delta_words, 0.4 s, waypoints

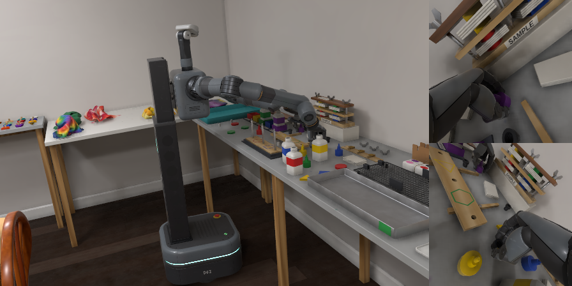R 421 639 1870, 0 100 0, 64 0 77, 20, tips 17 25 124, 25 63 125, 6 60 125, -13 41 67. L 427 648 2236, 0 100 0, -94 0 -34, 30, tips 17 -23 124, 26 -69 125, 6 -69 125, -13 -40 66. Base. Camera 669, -3 29 96, 100 10 0

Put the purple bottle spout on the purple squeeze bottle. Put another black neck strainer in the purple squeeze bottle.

R right 0 close 18t501515496i500494499m500496497r500500497 L left 1 up 8 away 3 cw 1 close 16t501492498i500504499m500504499r500500496 B500500500
